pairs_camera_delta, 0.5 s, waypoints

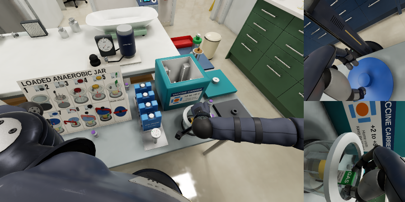R 249 75 631, 60 33 73, -24 -79 56, 17, tips 15 24 124, 15 67 125, 6 45 62, -10 43 56, -22 42 51. L -379 229 547, 0 57 82, -51 -71 49, 47, tips 15 -16 124, 24 -78 125, 6 -78 125, -10 -41 66, -22 -39 60. Base. Camera 652, 0 -57 -82

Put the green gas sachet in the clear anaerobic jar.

R: position x=+0 y=+5 z=+8 rotation rx=+0.1 ry=-0.3 rz=+0.6 grip=-16 thumb thumb_x=+1 thumb_y=+11 thumb_z=-2 index index_x=+2 index_y=-10 index_z=-2 middle middle_x=+0 middle_y=+0 middle_z=+0 ring ring_x=+0 ring_y=-1 ring_z=+0 little little_x=+1 little_y=-1 little_z=+0 | L: position x=+0 y=-1 z=+0 rotation rx=+0.0 ry=-0.5 rz=-0.8 grip=-1 thumb thumb_x=+0 thumb_y=+0 thumb_z=+0 index index_x=+0 index_y=+0 index_z=+0 ring ring_x=+0 ring_y=+0 ring_z=+0 little little_x=+0 little_y=+0 little_z=+0 | base forward=+0 left=+0 turn_left=+0.0
